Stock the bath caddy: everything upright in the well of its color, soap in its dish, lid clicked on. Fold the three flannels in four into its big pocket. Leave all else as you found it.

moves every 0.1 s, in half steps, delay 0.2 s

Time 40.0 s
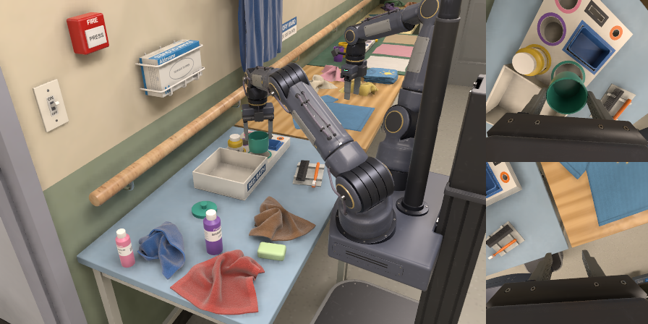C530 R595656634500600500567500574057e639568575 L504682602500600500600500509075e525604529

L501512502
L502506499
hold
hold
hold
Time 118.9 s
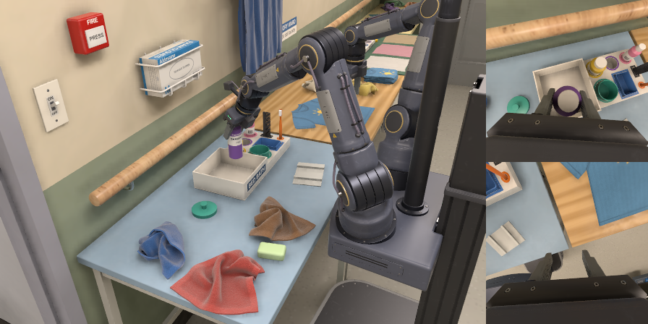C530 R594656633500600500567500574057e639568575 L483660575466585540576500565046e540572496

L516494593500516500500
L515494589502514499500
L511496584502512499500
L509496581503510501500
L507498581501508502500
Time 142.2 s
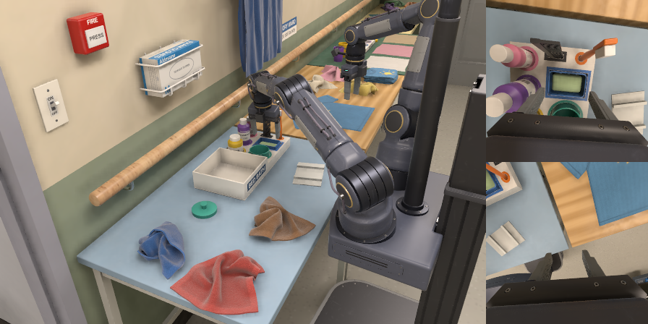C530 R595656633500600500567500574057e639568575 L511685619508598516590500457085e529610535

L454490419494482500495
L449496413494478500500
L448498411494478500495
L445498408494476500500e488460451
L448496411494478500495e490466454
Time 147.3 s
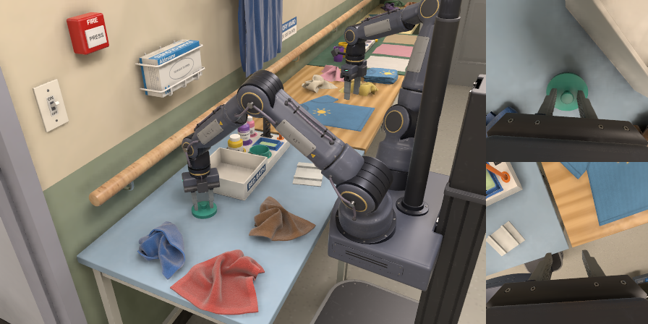C530 R594656633500600500567500574057e639568575 L457705530500600500597500523032e505596494

L500500500500500500493
hold
L501500497500500500493
hold
hold
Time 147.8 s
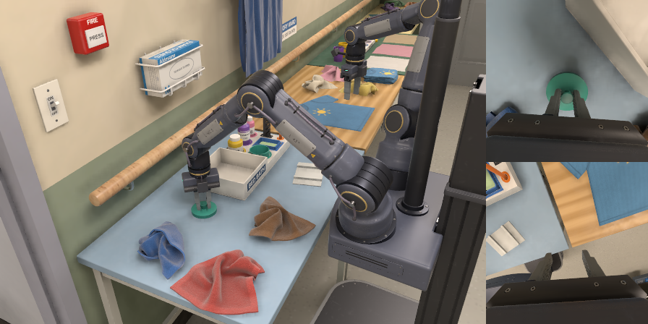C530 R594656633500600500567500574057e639568575 L457705530500600500597500523022e505596494

L502496499
L500490500
L500480500
L502470499
L504458500
L506450504
L506440508
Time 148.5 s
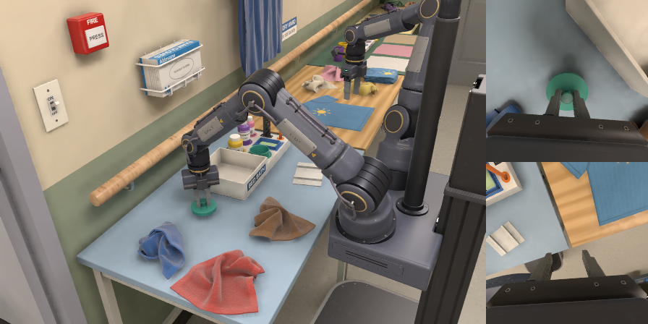C530 R594656633500600500567500574057e639568575 L458701530500600500597500523022e507593493

L510436513
L516442524
L526450537
L536468552e524488527
L544480564e524494538
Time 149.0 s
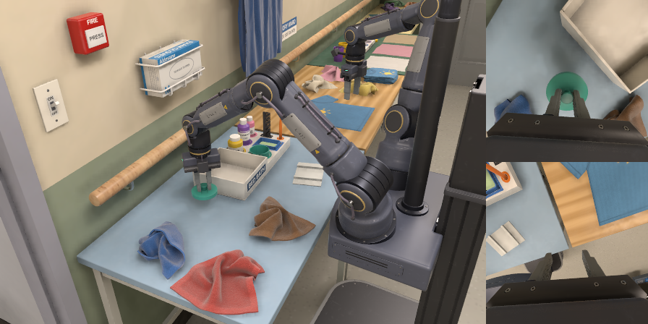C530 R594656633500600500567500574057e639568575 L460687534500600500597500523022e513587492

L550492575
L553496582
L555498581
L556500585
L556500583
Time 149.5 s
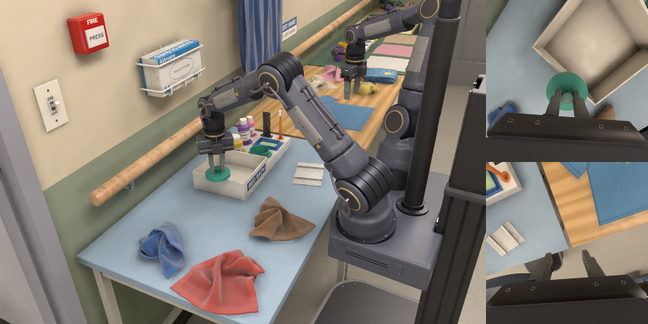C530 R594656633500600500567500574057e639568575 L472683553500600500597500523022e519587503

L556498585
L557498582
L555498581
L555500581
L555500581
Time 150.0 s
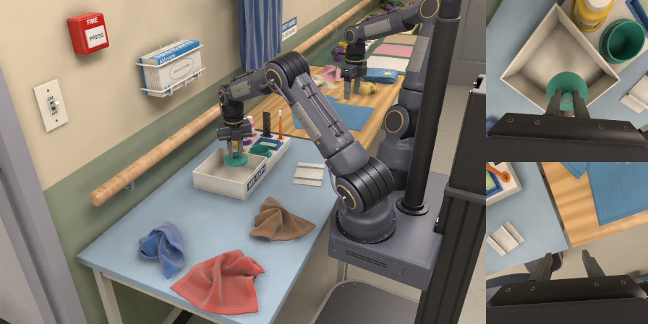C530 R594656633500600500567500574057e639568575 L487683575500600500597500523022e525591516

L551502578
L547504572
L541508559
L532514545
L522516532
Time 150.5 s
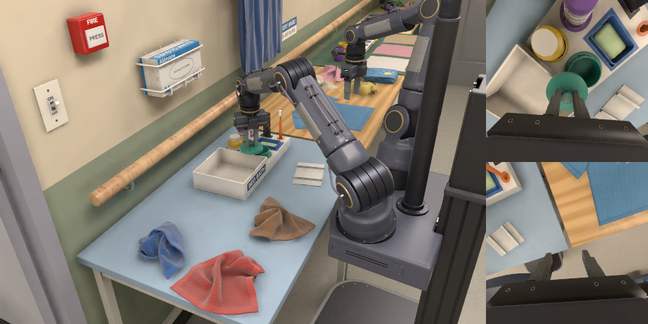C530 R595656633500600500567500574057e639568575 L500684596500600500597500523022e531600529

L514518518
L508514510
L506508504
L503504503
L502500499
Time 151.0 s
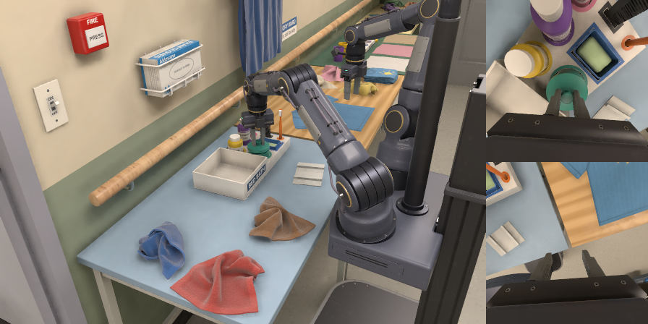C530 R594656633500600500567500574057e639568575 L504688602500600500597500523022e532604533

hold
hold
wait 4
L498498496
hold
hold
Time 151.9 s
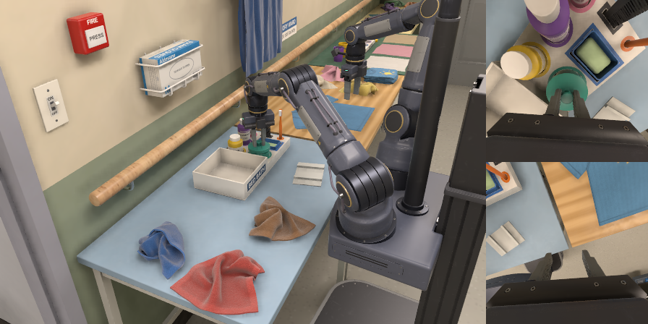C530 R594656633500600500567500574057e639568575 L504689603500600500597500523022e532604533

hold
L501500497
hold
L503502497
L501504497
L501506497
L501506497
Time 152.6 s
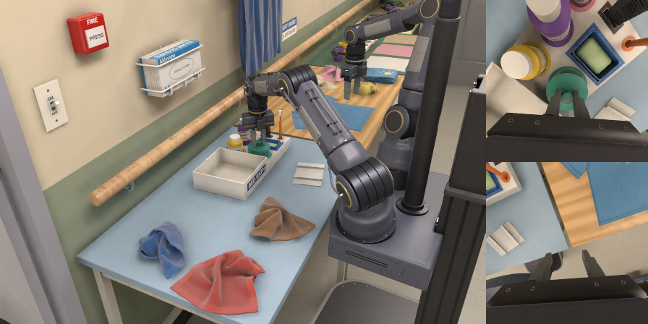C530 R594656633500600500567500574057e639568575 L504689602500600500597500523022e532605534

L501506497
L501506497
L500506496
L500506496
L501506497
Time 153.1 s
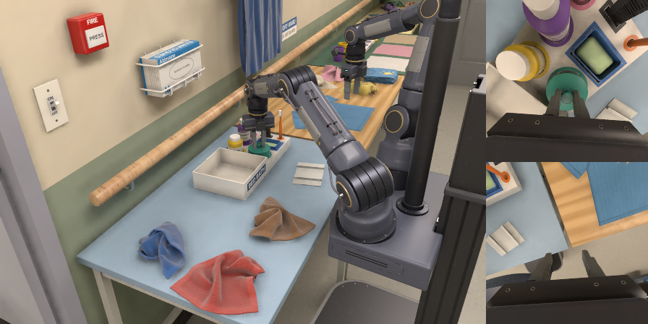C530 R594656633500600500567500574057e639568575 L504691602500600500597500523022e532605534

L501506497
L499510498
L499512498
L501516497
L501518497
L501522497
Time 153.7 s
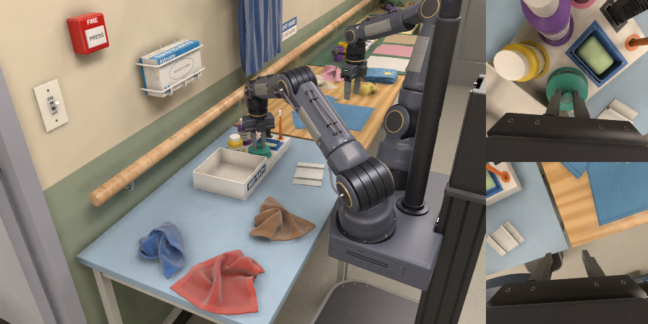C530 R595656633500600500567500574057e639568575 L504692602500600500597500523022e532606534

L501524497
L501526497
hold
L499526498
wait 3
L499524498
L501520497
L501516497
L501510497
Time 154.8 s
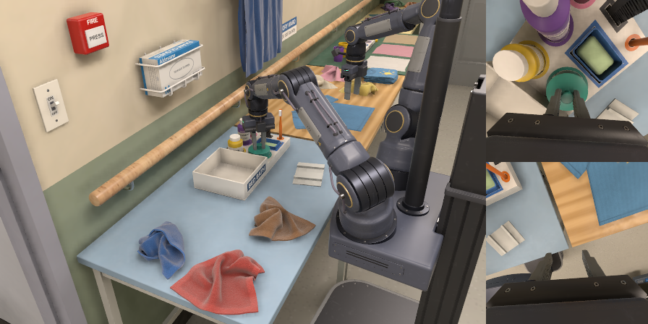C530 R595656633500600500567500574057e639568575 L504692602500600500597500523022e532606534

L501504497
L501498497
L501492497
L501486497
L501482497
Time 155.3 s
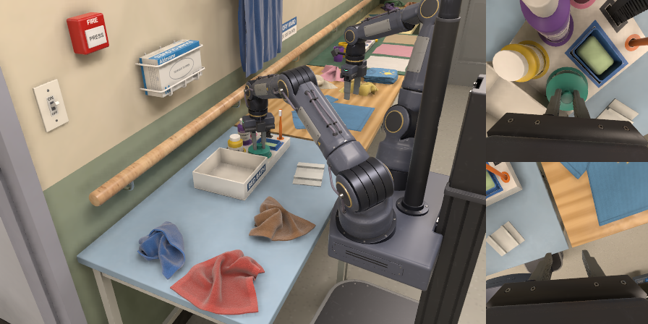C530 R594656633500600500567500574057e639568575 L504692602500600500597500523022e532605534

L501484497
L501488497
hold
L501496497
hold
